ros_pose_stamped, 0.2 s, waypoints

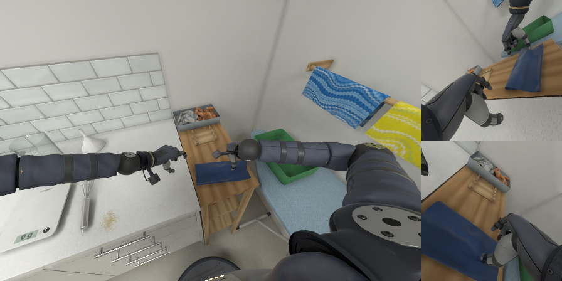R 476 -254 961, 0 0 -100, 98 -20 0, 40, tips 15 9 125, 15 85 126, 6 44 74, -10 40 65, -21 39 59. L 532 -26 977, 12 -29 -95, -46 83 -31, 41, tips 15 -8 124, 15 -85 125, 6 -44 74, -10 -40 66, -22 -39 60. Base. Head -20 46. Camera 126 -28 1511, 66 -24 -72, -34 -94 0
right_pose: {position: {x: 0.4760, y: -0.2539, z: 0.9608}, orientation: {x: -0.773, y: -0.634, z: 0.002, w: 0.001}}
right_gripper: {position: 0.0402}
right_thumb: {thumb_x: 0.0147, thumb_y: 0.0090, thumb_z: 0.1245}
right_index: {index_x: 0.0149, index_y: 0.0847, index_z: 0.1256}
right_middle: {middle_x: 0.0060, middle_y: 0.0436, middle_z: 0.0739}
right_ring: {ring_x: -0.0099, ring_y: 0.0400, ring_z: 0.0654}
right_little: {little_x: -0.0215, little_y: 0.0390, little_z: 0.0594}
left_pose: {position: {x: 0.5317, y: -0.0262, z: 0.9765}, orientation: {x: -0.244, y: 0.957, z: -0.159, w: 0.023}}
left_gripper: {position: 0.0413}
left_thumb: {thumb_x: 0.0152, thumb_y: -0.0080, thumb_z: 0.1241}
left_index: {index_x: 0.0154, index_y: -0.0849, index_z: 0.1252}
left_middle: {middle_x: 0.0057, middle_y: -0.0437, middle_z: 0.0741}
left_ring: {ring_x: -0.0099, ring_y: -0.0403, ring_z: 0.0662}
left_little: {little_x: -0.0216, little_y: -0.0395, little_z: 0.0597}
base: {forward: 0.0000, left: 0.0000, turn_left: 0.000}
head: {pan: -0.350, tilt: 0.797}

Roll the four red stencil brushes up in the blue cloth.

right_pose: {position: {x: 0.4739, y: -0.2659, z: 0.9636}, orientation: {x: -0.768, y: -0.641, z: 0.002, w: 0.001}}
right_gripper: {position: 0.0415}
right_thumb: {thumb_x: 0.0144, thumb_y: 0.0084, thumb_z: 0.1247}
right_index: {index_x: 0.0146, index_y: 0.0850, index_z: 0.1258}
right_middle: {middle_x: 0.0060, middle_y: 0.0437, middle_z: 0.0744}
right_ring: {ring_x: -0.0099, ring_y: 0.0401, ring_z: 0.0659}
right_little: {little_x: -0.0215, little_y: 0.0391, little_z: 0.0600}
left_pose: {position: {x: 0.5302, y: -0.0416, z: 0.9771}, orientation: {x: -0.299, y: 0.945, z: -0.127, w: 0.026}}
left_gripper: {position: 0.0412}
left_thumb: {thumb_x: 0.0152, thumb_y: -0.0081, thumb_z: 0.1241}
left_index: {index_x: 0.0154, index_y: -0.0851, index_z: 0.1252}
left_middle: {middle_x: 0.0057, middle_y: -0.0438, middle_z: 0.0741}
left_ring: {ring_x: -0.0099, ring_y: -0.0403, ring_z: 0.0663}
left_little: {little_x: -0.0213, little_y: -0.0391, little_z: 0.0589}
